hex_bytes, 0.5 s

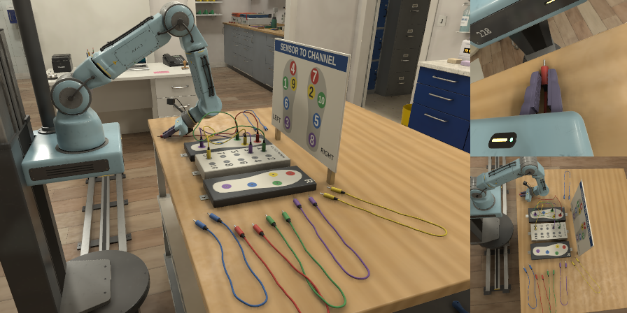R -263 467 1257, -85 52 -11, -13 0 99, 13. Base. Camera 480, 0 41 91, 100 0 0

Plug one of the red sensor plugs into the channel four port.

800800800800809800FFF800800800
